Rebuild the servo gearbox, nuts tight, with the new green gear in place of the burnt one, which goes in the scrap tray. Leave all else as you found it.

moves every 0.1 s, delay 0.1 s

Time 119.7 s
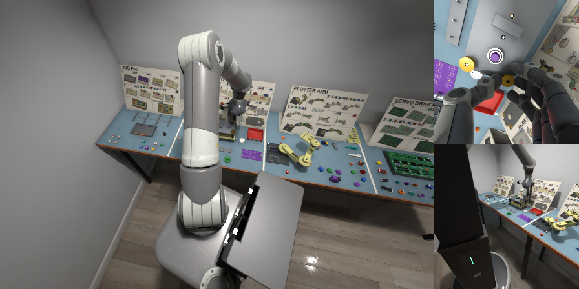C556 R523688422499600503475497597020t500480675i530513676m500523678r470512676e485555355 E436556

Rt500498500i500503500m500502500r500503500
R501500501500501500500t500497500i500504500m500504500r500504500
Rt500496500i500505500m500505500r500505500
Rm500502500
Rm500499500
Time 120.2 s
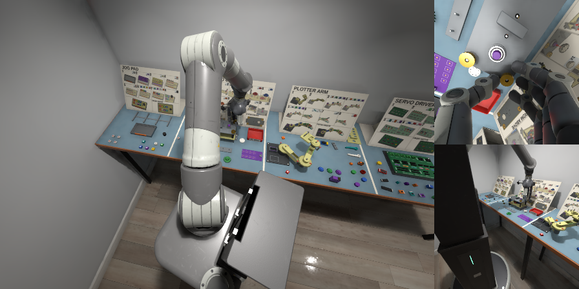C556 R523688423499600503472497596029t500475675i530517676m500528678r470516676e487554355 E436556

R499500500500504500500i500505501r500506501
R499500501500524500500t500499500i500506501m500498500r500506501
R499500501500545500500r500506501
R499500501500554500500i500504501r500504501
R500501500500556500500t500499500
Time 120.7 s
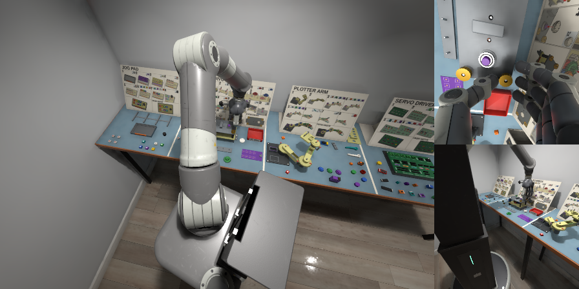C556 R523688423500600503518497598029t500473676i530523677m500526678r470523677e482556356 E436556

R500500500500556500500
R500500500500555500500
R500500500500555500500
R500500500500555499500e472522508
R500500500500555499500
